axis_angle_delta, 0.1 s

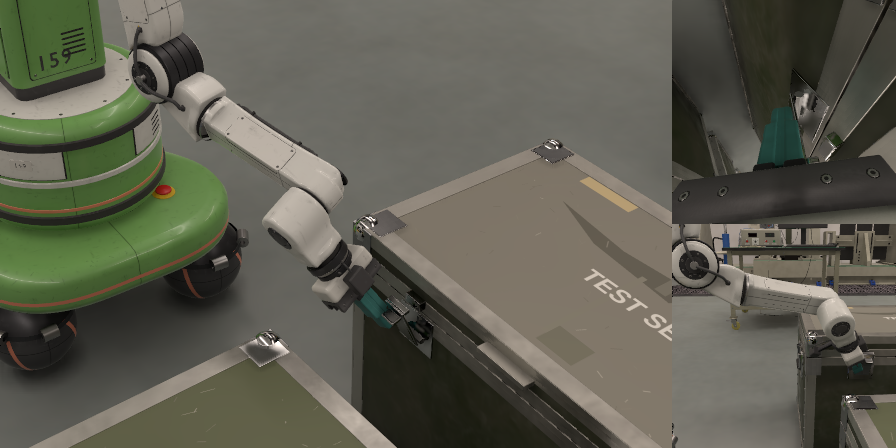R 795 156 415, 41 46 -78, -21 89 41, 0. Camera 1832 -680 1564, -66 47 -59, 58 81 0

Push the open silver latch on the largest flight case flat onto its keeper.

position: 0.2 1.5 0.7; rotation: 0.74 -0.62 0.24 0.3; gripper: 0.1
